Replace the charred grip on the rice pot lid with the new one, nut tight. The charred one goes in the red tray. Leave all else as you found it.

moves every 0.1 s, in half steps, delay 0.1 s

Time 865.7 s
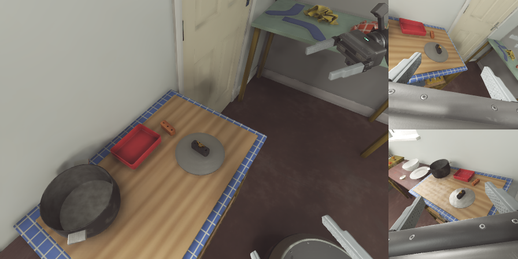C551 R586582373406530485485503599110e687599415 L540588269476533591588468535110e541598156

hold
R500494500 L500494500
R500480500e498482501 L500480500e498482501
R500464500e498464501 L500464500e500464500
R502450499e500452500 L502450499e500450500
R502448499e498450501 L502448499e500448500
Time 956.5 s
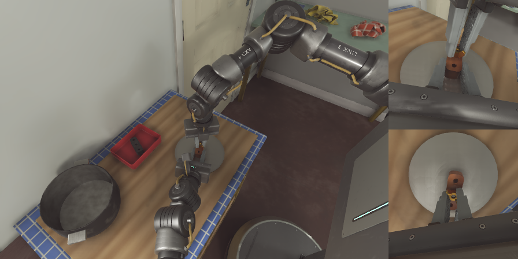C551 R510662361500600500600500506013e559567389 L509665357521533592598500478026e490636230

R499500503500548500500
hold
hold
hold
R499500503501504502527 L500502500
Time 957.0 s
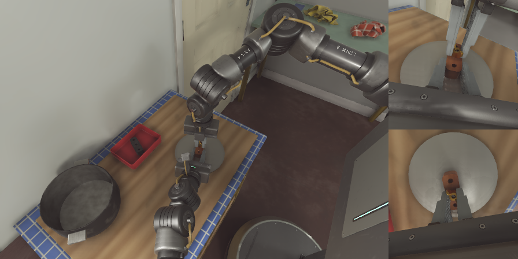C551 R510662361500600500598500481013e559568389 L509665357521533592597500478026e490636231

R499498503501502502500 L502500499498496501522
R499490503
R501480502500502500540 L499498498
R507462501500500500540 L497492495
R515446504500500500540 L497486488498500501540
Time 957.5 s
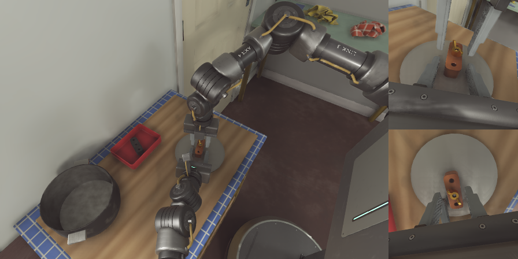C551 R510660362500600500598500481056e560566390 L509666357520534592598500479048e490636230

R531428510500500500540 L496474478498500501540
R546420514500500500532 L493460466494500501540
R557418518e549432535 L491446456487500501533
R557424518e553422524 L491434451480500505500
R546442514e544436515 L491428451474500505500
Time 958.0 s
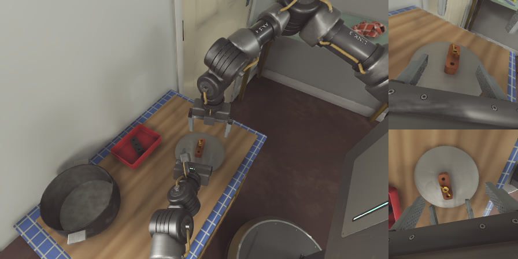C551 R518643364500600500598500481110e567555396 L508658350519538590598500479092e487630225

R531462510 L492432453470500507500
R515482504 L490446465474500505500
L492466477482500504500
L497484488
R500500500
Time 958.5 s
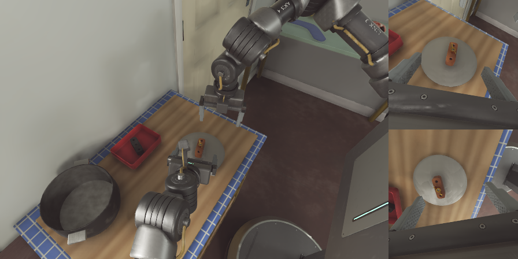C551 R525634366500600500598500481110e574545398 L506644340517556581598500480110e479610224

hold
hold
hold
hold
hold
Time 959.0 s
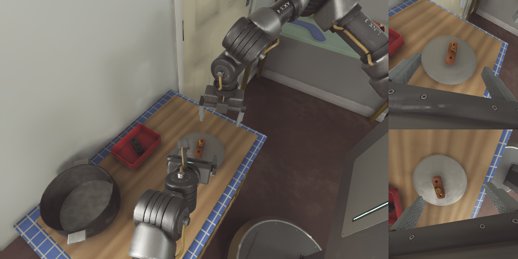C551 R525634366500600500598500481110e574545398 L506643340517557580598500480110e479609224

hold
hold
hold
hold
hold
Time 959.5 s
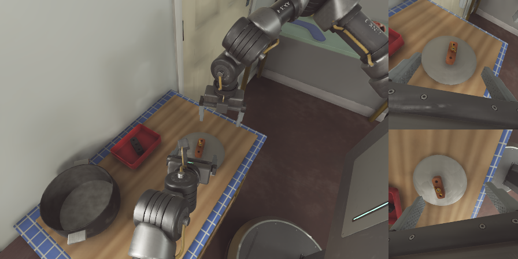C551 R525634366500600500598500481110e574545398 L506643340517557581598500479110e479609224

hold
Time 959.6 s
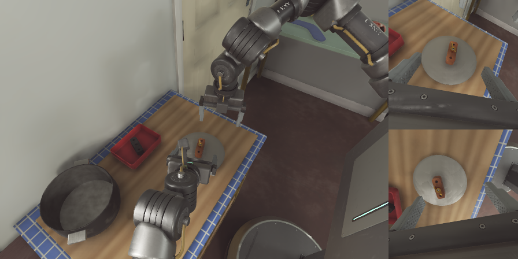C551 R525634366500600500598500481110e574545398 L506643340517557581598500479110e479609224

hold
hold
hold
hold
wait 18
L500498500
done
